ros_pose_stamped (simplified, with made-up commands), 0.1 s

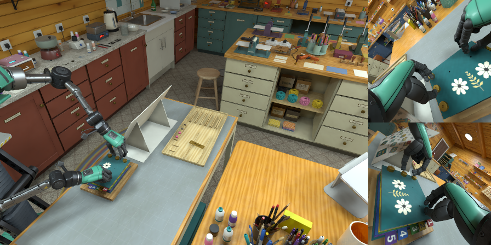R 519 77 81, 32 28 -91, 66 62 42, 3, tips 15 38 124, 23 56 126, 6 56 126, -10 40 66, -21 39 60. L 521 224 95, 2 1 -100, -97 24 -1, 28, tips 17 -25 124, 24 -68 125, 6 -69 125, -10 -40 63, -21 -39 57. Base. Camera 988 -568 977, -12 78 -61, 99 17 1
right_pose: {position: {x: 0.5192, y: 0.0771, z: 0.0812}, orientation: {x: 0.389, y: 0.895, z: 0.196, w: 0.094}}
right_gripper: {position: 0.0026}
right_thumb: {thumb_x: 0.0149, thumb_y: 0.0384, thumb_z: 0.1240}
right_index: {index_x: 0.0234, index_y: 0.0558, index_z: 0.1255}
right_middle: {middle_x: 0.0062, middle_y: 0.0563, middle_z: 0.1256}
right_ring: {ring_x: -0.0099, ring_y: 0.0403, ring_z: 0.0661}
right_little: {little_x: -0.0212, little_y: 0.0392, little_z: 0.0599}
left_pose: {position: {x: 0.5213, y: 0.2245, z: 0.0954}, orientation: {x: -0.615, y: 0.788, z: 0.000, w: 0.011}}
left_gripper: {position: 0.0282}
left_thumb: {thumb_x: 0.0165, thumb_y: -0.0249, thumb_z: 0.1244}
left_index: {index_x: 0.0241, index_y: -0.0677, index_z: 0.1249}
left_middle: {middle_x: 0.0060, middle_y: -0.0686, middle_z: 0.1248}
left_ring: {ring_x: -0.0100, ring_y: -0.0402, ring_z: 0.0634}
left_little: {little_x: -0.0213, little_y: -0.0394, little_z: 0.0570}
base: {forward: 0.0000, left: 0.0000, turn_left: 0.000}

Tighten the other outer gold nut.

right_pose: {position: {x: 0.5190, y: 0.0754, z: 0.0735}, orientation: {x: 0.390, y: 0.896, z: 0.191, w: 0.093}}
right_gripper: {position: 0.0154}
right_thumb: {thumb_x: 0.0150, thumb_y: 0.0260, thumb_z: 0.1265}
right_index: {index_x: 0.0234, index_y: 0.0551, index_z: 0.1255}
right_middle: {middle_x: 0.0062, middle_y: 0.0555, middle_z: 0.1255}
right_ring: {ring_x: -0.0100, ring_y: 0.0406, ring_z: 0.0657}
right_little: {little_x: -0.0213, little_y: 0.0393, little_z: 0.0595}
left_pose: {position: {x: 0.4933, y: 0.2310, z: 0.0951}, orientation: {x: -0.615, y: 0.789, z: 0.001, w: 0.009}}
left_gripper: {position: 0.0276}
left_thumb: {thumb_x: 0.0162, thumb_y: -0.0249, thumb_z: 0.1247}
left_index: {index_x: 0.0240, index_y: -0.0677, index_z: 0.1249}
left_middle: {middle_x: 0.0061, middle_y: -0.0685, middle_z: 0.1248}
left_ring: {ring_x: -0.0100, ring_y: -0.0402, ring_z: 0.0654}
left_little: {little_x: -0.0213, little_y: -0.0394, little_z: 0.0582}
base: {forward: 0.0000, left: 0.0001, turn_left: 0.000}
